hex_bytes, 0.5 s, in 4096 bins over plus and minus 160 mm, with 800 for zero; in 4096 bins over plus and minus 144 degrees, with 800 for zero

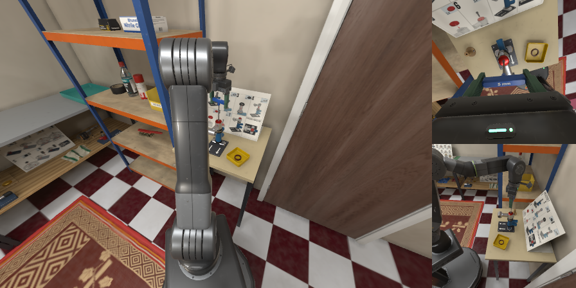R 14 340 689, 0 100 -1, 77 0 -64, 79. Base. Camera 624, 0 67 74, 100 0 0

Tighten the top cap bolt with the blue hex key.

8008008007FF801B7B5E8800800800
